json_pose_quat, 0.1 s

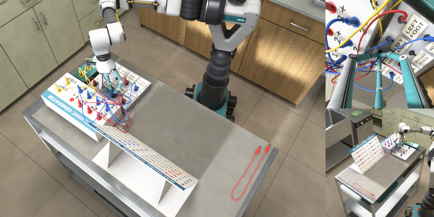R 461 -485 85, 11 8 -99, -92 39 -8, 1, tips 0 -8 199, 3 2 198, -9 3 199. Base. Camera 1186 -84 1157, -54 -12 -84, -23 97 1
{"arm": {"position": [0.461, -0.485, 0.085], "rotation": [0.070, -0.554, 0.830, 0.002], "gripper": 0.001, "thumb": [0.000, -0.008, 0.199], "index": [0.003, 0.002, 0.198], "middle": [-0.009, 0.003, 0.199]}, "base": [0.000, 0.000, 0.000]}

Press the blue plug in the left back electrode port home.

{"arm": {"position": [0.462, -0.485, 0.083], "rotation": [0.066, -0.553, 0.831, 0.005], "gripper": 0.010, "thumb": [0.000, -0.014, 0.199], "index": [0.011, 0.006, 0.199], "middle": [-0.012, 0.007, 0.199]}}
